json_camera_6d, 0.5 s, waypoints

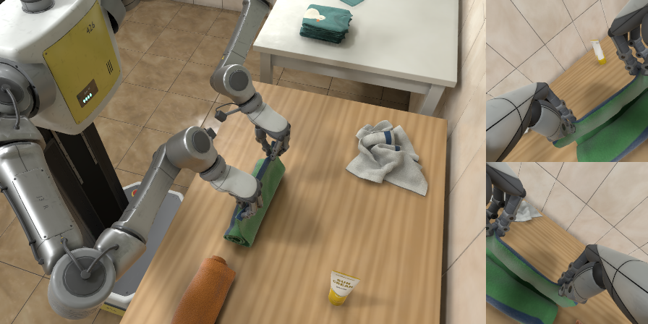R 11 108 1008, 8 64 76, 94 20 -27, 0, tips 17 39 135, 26 55 136, 9 55 136, -11 51 131. L 81 -25 1111, 8 65 76, -89 -30 35, 0, tips 17 -41 135, 26 -56 136, 8 -55 136, -11 -51 131. Base. Camera 990, -3 -63 -78
{"right": {"position": [0.011, 0.108, 1.008], "rotation": [0.323, -0.741, 0.588, 0.943, 0.198, -0.268], "gripper": 0.000, "thumb": [0.017, 0.039, 0.135], "index": [0.026, 0.055, 0.136], "middle": [0.009, 0.055, 0.136], "ring": [-0.011, 0.051, 0.131]}, "left": {"position": [0.081, -0.025, 1.111], "rotation": [-0.448, 0.701, -0.554, -0.890, -0.297, 0.345], "gripper": 0.000, "thumb": [0.017, -0.041, 0.135], "index": [0.026, -0.056, 0.136], "middle": [0.008, -0.055, 0.136], "ring": [-0.011, -0.051, 0.131]}, "base": [0.000, 0.000, 0.000]}

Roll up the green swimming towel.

{"right": {"position": [-0.046, 0.101, 1.038], "rotation": [0.308, -0.743, 0.595, 0.943, 0.155, -0.295], "gripper": 0.000, "thumb": [0.024, 0.086, 0.109], "index": [0.018, 0.029, 0.123], "middle": [0.005, 0.040, 0.128], "ring": [-0.011, 0.051, 0.132]}, "left": {"position": [0.023, -0.032, 1.141], "rotation": [-0.446, 0.705, -0.552, -0.887, -0.264, 0.380], "gripper": 0.000, "thumb": [0.024, -0.086, 0.110], "index": [0.018, -0.029, 0.122], "middle": [0.005, -0.040, 0.128], "ring": [-0.011, -0.051, 0.131]}, "base": [0.000, 0.000, 0.000]}
